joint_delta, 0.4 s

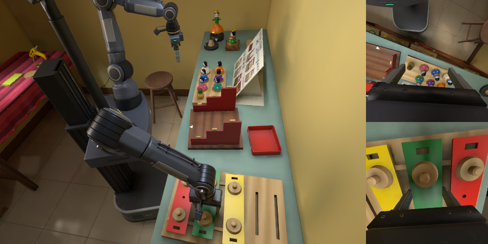R joints 55 33 20 91 -35 49 -88, 391 -515 852, 0 0 -100, -94 34 0, 73. L joints -21 4 -15 104 -19 75 11, 381 248 1082, 0 0 -100, 0 100 0, 110. Torso joints 516. Base. Camera 361 -833 1670, -1 69 -72, 99 -11 -12

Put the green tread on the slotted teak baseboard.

R463395526576531544532488 B500500500
